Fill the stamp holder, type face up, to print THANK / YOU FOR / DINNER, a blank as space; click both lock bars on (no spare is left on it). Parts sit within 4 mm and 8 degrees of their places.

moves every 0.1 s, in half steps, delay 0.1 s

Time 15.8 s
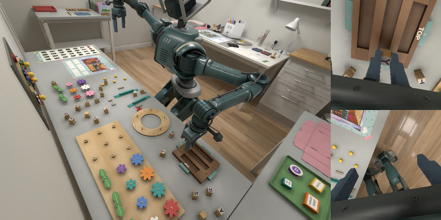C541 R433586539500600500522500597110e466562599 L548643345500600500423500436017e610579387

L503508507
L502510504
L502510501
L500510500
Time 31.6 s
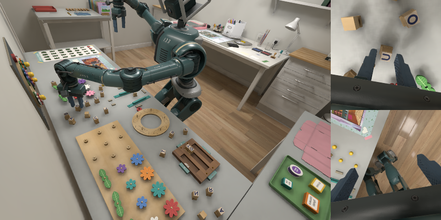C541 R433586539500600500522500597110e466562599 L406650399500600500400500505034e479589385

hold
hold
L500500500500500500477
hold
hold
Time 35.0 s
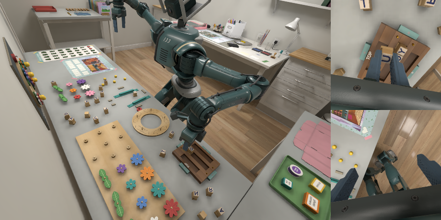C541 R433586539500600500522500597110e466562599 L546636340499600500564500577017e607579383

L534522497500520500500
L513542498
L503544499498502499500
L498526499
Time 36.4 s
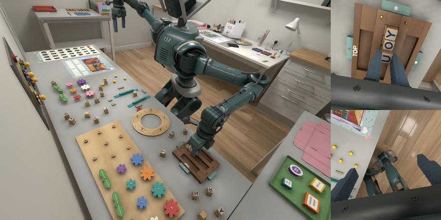C541 R433586539500600500522500597110e467562599 L555645340500600500576500565017e611580389

L499510502e499510497
L499510502
L499510502
L499508502
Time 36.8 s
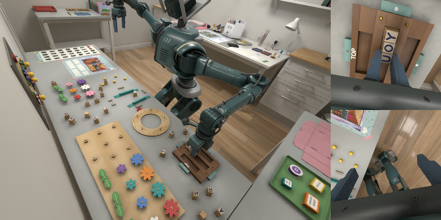C541 R433586539500600500522500597110e466562599 L555647340500600500576500565017e611581389

hold
hold
L500500500
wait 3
L500500500500500500517
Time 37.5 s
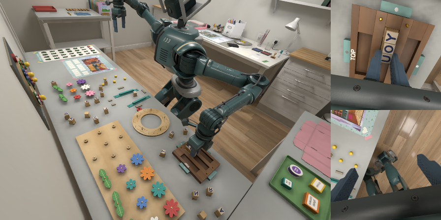C541 R433586539500600500522500597110e466562599 L555648340500600500576500565017e611581388

hold
hold
hold
L500496500
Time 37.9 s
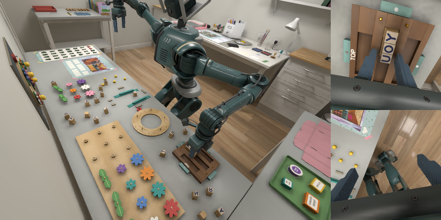C541 R433586539500600500522500597110e466562599 L555648340500600500576500565034e611581388

L500470500
L501442498
L500448484501488498500
L499474462501472498500
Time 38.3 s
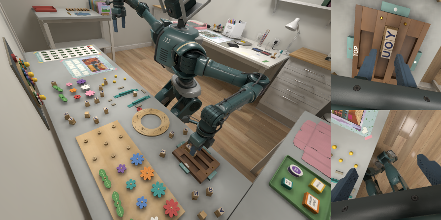C541 R433586539500600500522500597110e466562599 L555642340500600500576500565034e611579389

L498496426500446500500e471508455
L496500397500424500500e457508439
L495500380500412500500e446508430
L494500375500410500500
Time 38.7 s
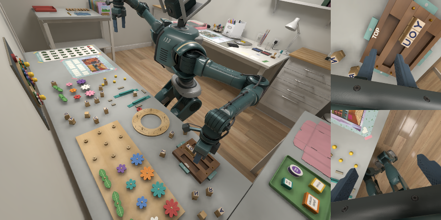C541 R433586539500600500522500597110e466562599 L554638326500600500549500587034e606580381

L495500373500410500500
L497502374500410500500
L497504386500416500500
L495510399498426499500
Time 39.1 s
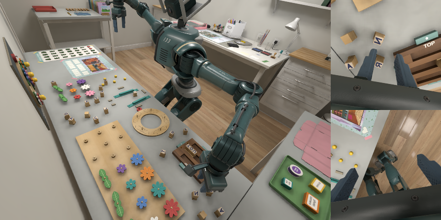C541 R433586539500600500522500597110e466562599 L554638301500600501487499599034e590580365

L498522426498446499500
L498532452498466499500
L500524477498482499500
L501510491
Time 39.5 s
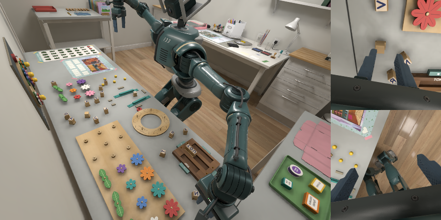C541 R433586539500600500522500597110e466562599 L553642285500600501448499586034e575581356

hold
hold
L507506500500490500500e505512503
L514512499500478500500
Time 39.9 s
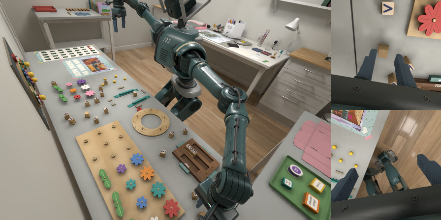C541 R433586539500600500522500597110e466562599 L553644284500600500446500584034e573581355

L512516500500482500500
L504516500
L500520500
L500522500
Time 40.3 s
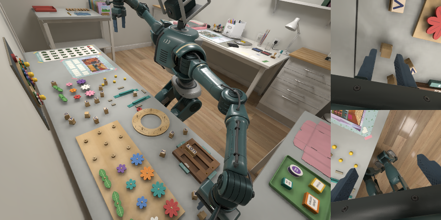C541 R434586539500600500522500597110e466563598 L555646284500600500437500578034e574583356

L500516500
hold
hold
hold
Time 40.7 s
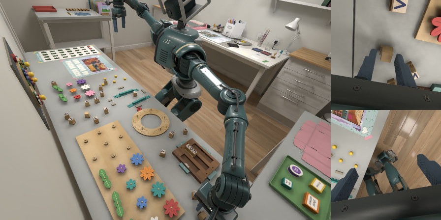C541 R433586539500600500522500597110e466563598 L556649284500600500438500578034e573583355

L500500500500500500477
hold
hold
hold
hold
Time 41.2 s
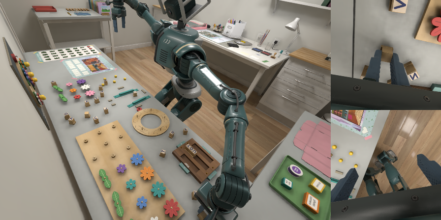C541 R433586539500600500522500597110e466563598 L556649284500600500438500578017e573583355

hold
L500478500500500500493
L500440500
L501424510500508500500
L502438527500522500500
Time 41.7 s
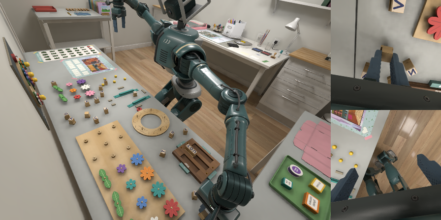C541 R433586539500600500522500597110e466563598 L555644284500600500438500578017e574582356

L506464552498544499500
L507486581498568499500
L510498604500586500500
L509502613502596501500e585502568
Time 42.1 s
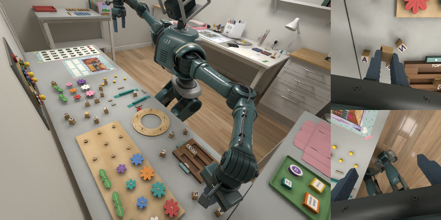C541 R433586539500600500522500597110e466563598 L556635294500600499463501593017e587581363

L507502616502600501500e575508569
L506502618500600500500
L507502612501594498500
L507502600503586499500
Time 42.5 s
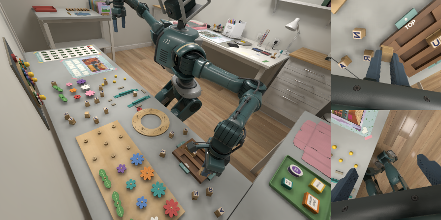C541 R433586539500600500522500597110e466563598 L557635317500600499531501595017e603581377

L505504580503570499500e536506552
L504510556502548501500
L502526532502528501500
L499546513
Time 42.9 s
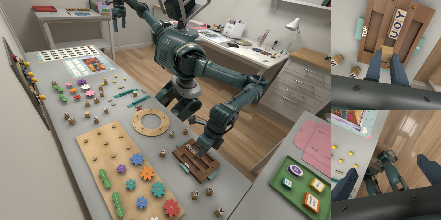C541 R433586539500600500522500597110e466563598 L558636334500600499573500568017e611582388

L499548502
L498528499
hold
hold
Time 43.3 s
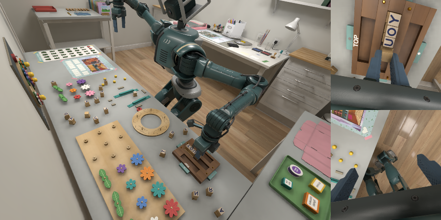C541 R433586539500600500522500597110e466563598 L558644336500600500576500564017e611583389

hold
L499502502
L497506505
L497508505
L497510501
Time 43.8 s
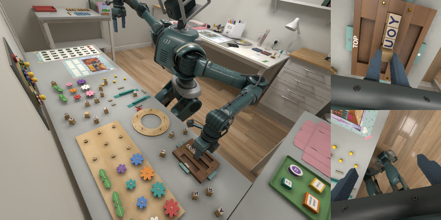C541 R433586539500600500522500597110e466563598 L558645336500600500576500565017e611583389

L497510501
L499512502
L499510502
L499510502
